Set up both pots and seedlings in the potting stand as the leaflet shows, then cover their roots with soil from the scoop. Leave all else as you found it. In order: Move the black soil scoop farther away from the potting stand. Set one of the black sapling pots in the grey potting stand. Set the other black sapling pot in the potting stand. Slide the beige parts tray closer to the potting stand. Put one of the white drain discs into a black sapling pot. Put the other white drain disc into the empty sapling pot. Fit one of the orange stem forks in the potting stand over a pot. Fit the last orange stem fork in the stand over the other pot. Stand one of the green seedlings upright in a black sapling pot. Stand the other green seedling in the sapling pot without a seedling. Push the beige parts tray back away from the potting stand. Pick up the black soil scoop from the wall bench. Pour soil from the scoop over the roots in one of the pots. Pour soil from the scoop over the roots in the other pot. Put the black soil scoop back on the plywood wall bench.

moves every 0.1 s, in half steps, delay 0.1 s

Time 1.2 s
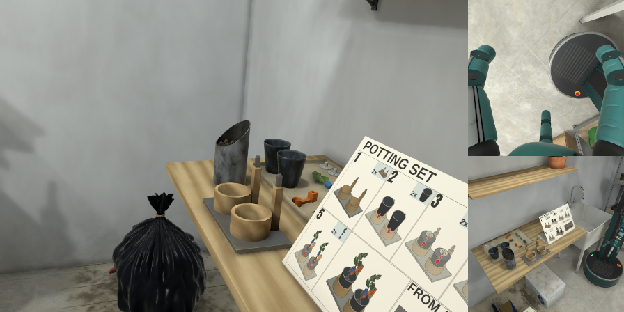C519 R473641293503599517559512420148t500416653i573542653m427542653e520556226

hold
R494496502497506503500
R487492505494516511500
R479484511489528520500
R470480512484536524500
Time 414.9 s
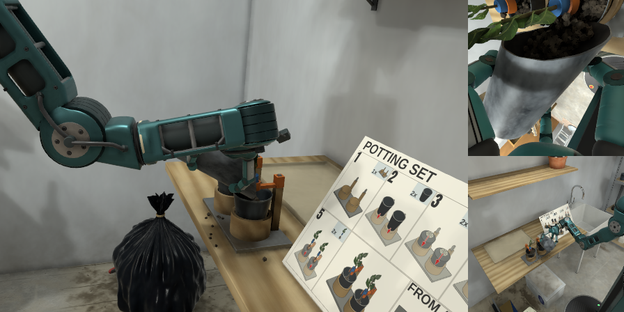C519 R499577460468576556475550417102t500426650i546527653m456525653e447548407

R514502492511492500500i487493498m509492498
R503502507509514501500i487493498m509492498
R488502518509528501500m509492499
R476500521511532500500i487493499m509493499
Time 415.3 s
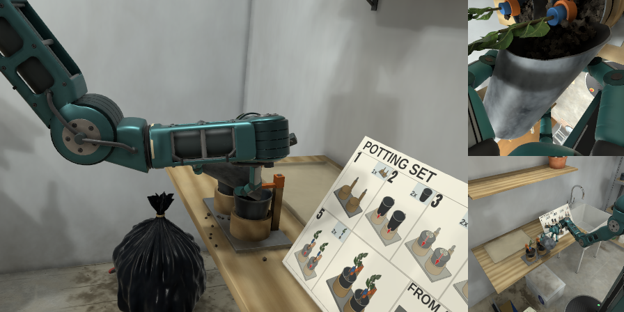C519 R501578459468572562474556421102t500426650i546527653m456525653e450546406

R477498512511518500500i487493499m509493499
R485500495511496500500i487493499m509493499
R506502483509478501500m509492499
R523504478505468502500m509492499
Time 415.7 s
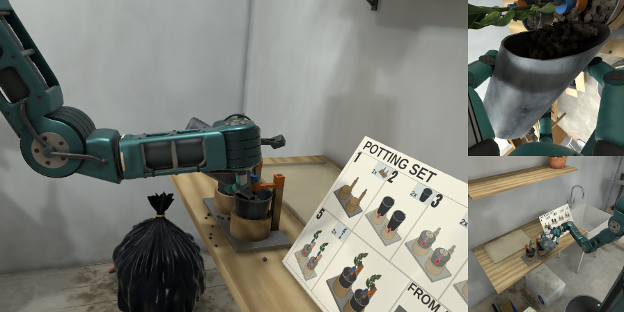C519 R497578461472567569469562428102t500426650i546527653m456526653e441551405

R523500488503482501500i487493498m509492498
R512498508503510501500i487493498m509492498
R491500521502530499500i487493498m509492498
R476498525502536499500m509492499
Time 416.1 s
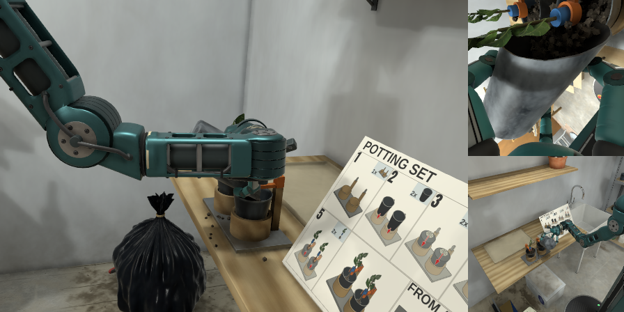C519 R501578460469565569471563428102t500426650i546527653m456525653e449546405

R477496512503518501500t500527502
R487496490503488501500
R508498477503468501500
R526502474503464501500
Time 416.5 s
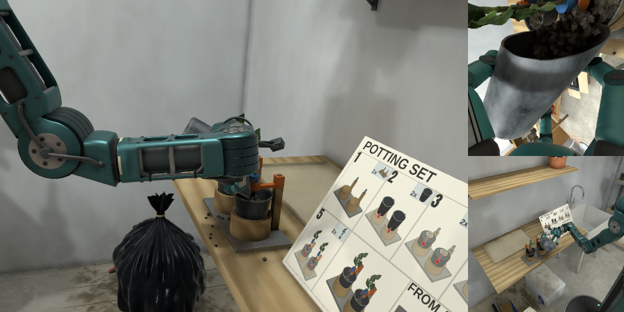C519 R497578461472564571469564430102t500426650i546527653m456526653e440552405

R525502488503482501500
R509498507503510501500
R489498522501530502500
R475496523503536501500
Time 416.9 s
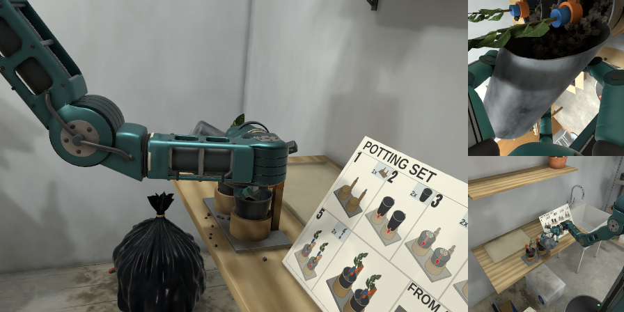C519 R501578460467562571471565430102t500426650i546527653m456526653e450546405

R476494510504518500500
R487496490503488501500
R511500478503468501500
R526504474503462501500
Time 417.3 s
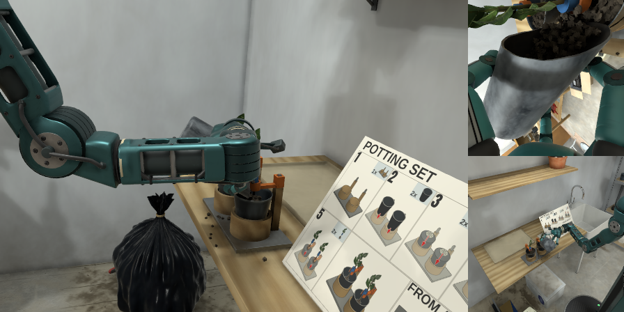C519 R496577461470561573468566432102t500426650i546527653m456526653e441551405

R525500488503482501500
R509498507503512501500
R489498522500530500500
R474496526500536500500
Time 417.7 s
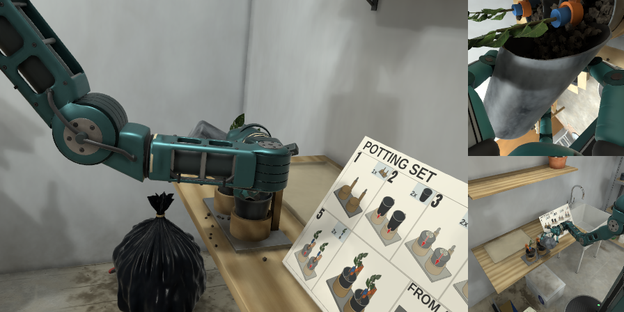C519 R501578460466559573470567432102t500426650i546527653m456526653e451545404

R477496512503518501500
R489498489504488500500
R501498482504478500500
hold
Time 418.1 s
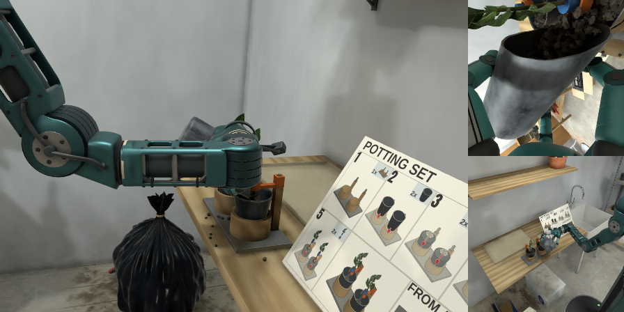C519 R497577461470559575467568434102t500426650i546527653m456526653e442551405

R500500496
hold
hold
hold
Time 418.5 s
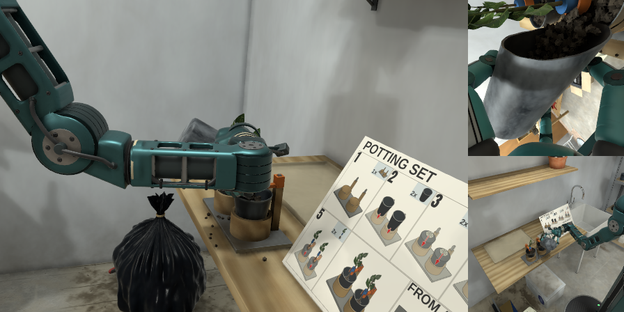C519 R497578460467558575469568434102t500426650i546527653m456526653e445549404

hold
hold
hold
hold
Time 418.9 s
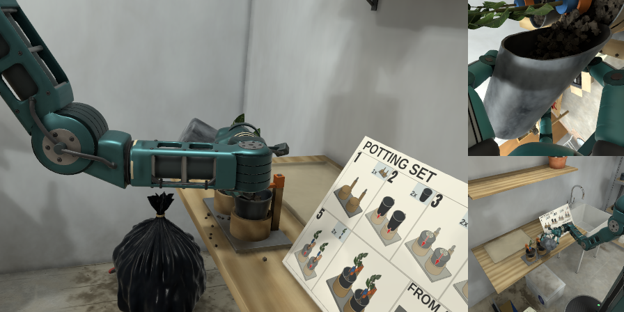C519 R497578460467558575469568434102t500426650i546527653m456526653e445549404

hold
hold
hold
hold
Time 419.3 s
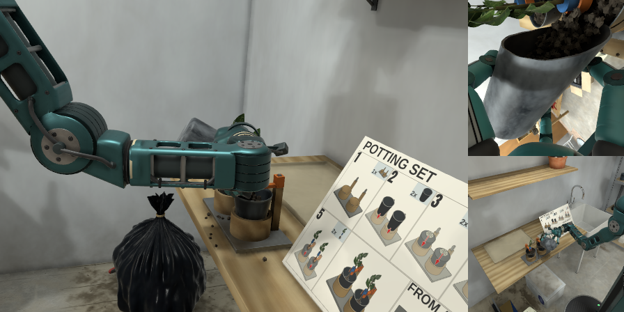C519 R497578460467558575469568434102t500426650i546527653m456526653e445549404

hold
hold
hold
hold
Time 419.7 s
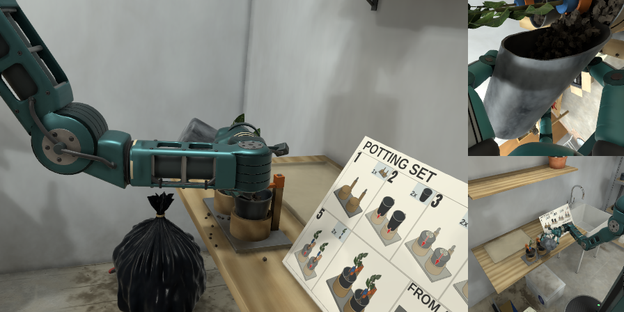C519 R497578460467558575469568434102t500426650i546527653m456526653e445549404

R500498500
hold
hold
hold
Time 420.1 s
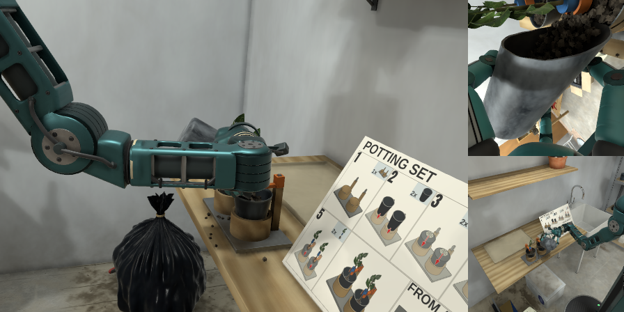C519 R497578460467558575469568434102t500426650i546527653m456526653e445549404

hold
hold
hold
hold
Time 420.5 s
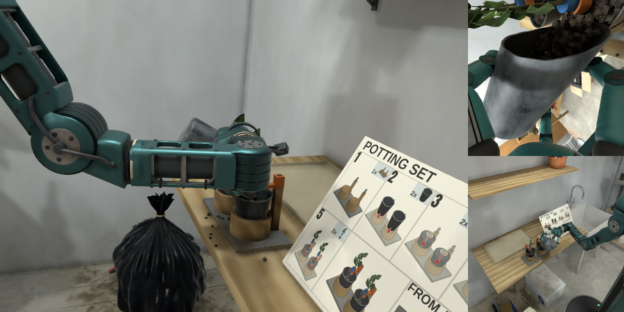C519 R497578460467558575469568434102t500426650i546527653m456526653e445549404

hold
hold
hold
hold
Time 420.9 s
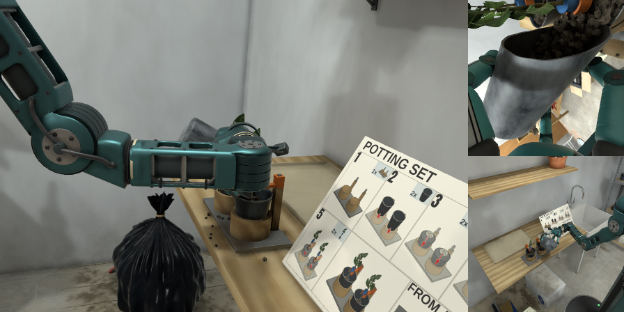C519 R497578460467558575469568434102t500426650i546527653m456526653e445549404

hold
hold
hold
hold
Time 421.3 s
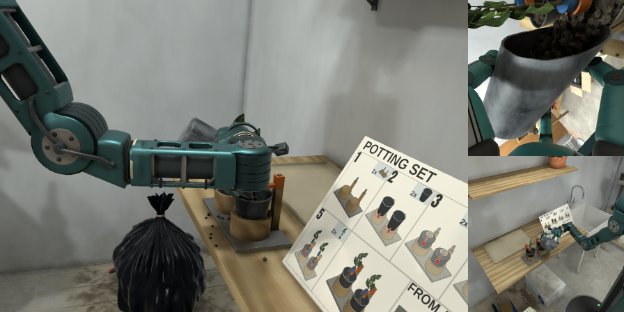C519 R497578460467558575469568434102t500426650i546527653m456526653e445549404

hold
hold
hold
hold
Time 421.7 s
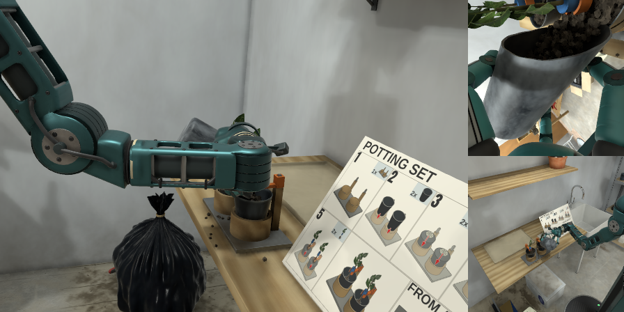C519 R497578460467558575469568434102t500426650i546527653m456526653e445549404

hold
hold
hold
hold
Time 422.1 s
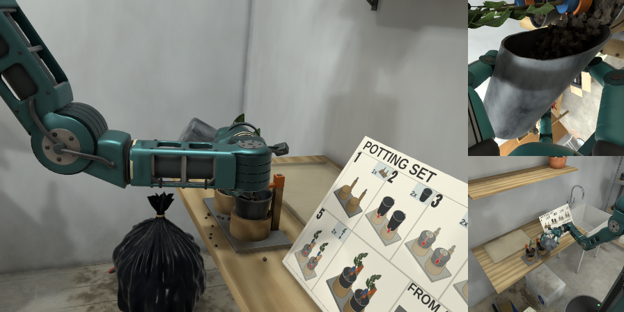C519 R497578460467558575469568434102t500426650i546527653m456526653e445549404

hold
hold
hold
hold
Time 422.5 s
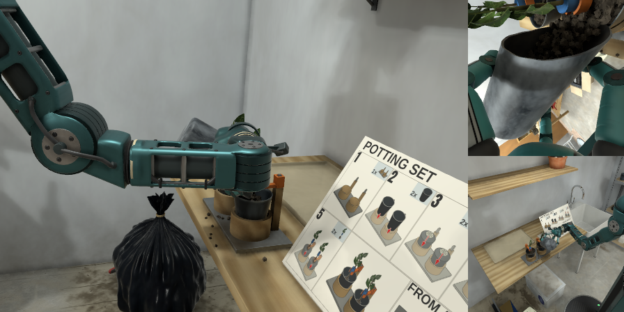C519 R497578460467558575469568434102t500426650i546527653m456526653e445549404

hold
hold
hold
hold
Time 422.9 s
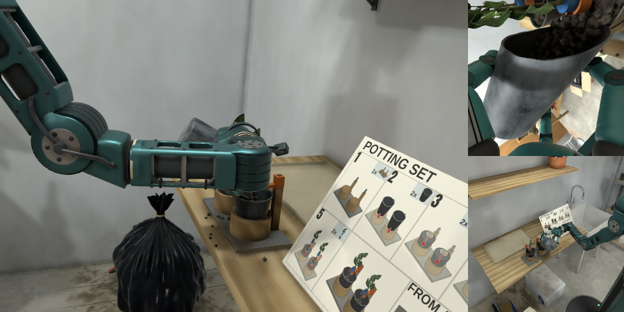C519 R497578460467558575469568434102t500426650i546527653m456526653e445549404

hold
hold
hold
hold
